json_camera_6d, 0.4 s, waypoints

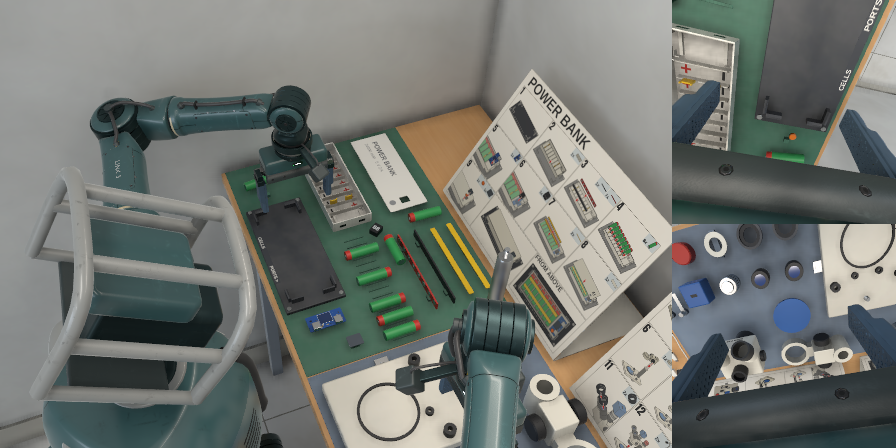R 162 243 917, 1 65 76, -36 -71 61, 110. L -73 -52 1402, 1 65 76, -94 27 -22, 110. Base. Camera 1125, -1 -65 -76
{"right": {"position": [0.162, 0.243, 0.917], "rotation": [-0.934, 0.277, -0.227, -0.358, -0.705, 0.612], "gripper": 0.110}, "left": {"position": [-0.073, -0.052, 1.402], "rotation": [0.349, 0.713, -0.609, -0.937, 0.271, -0.219], "gripper": 0.110}, "base": [0.000, 0.000, 0.000]}

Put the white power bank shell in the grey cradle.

{"right": {"position": [0.162, 0.243, 0.917], "rotation": [-0.934, 0.277, -0.227, -0.358, -0.705, 0.612], "gripper": 0.110}, "left": {"position": [-0.014, -0.127, 1.509], "rotation": [0.358, 0.708, -0.609, -0.934, 0.277, -0.228], "gripper": 0.104}, "base": [0.000, 0.000, 0.000]}
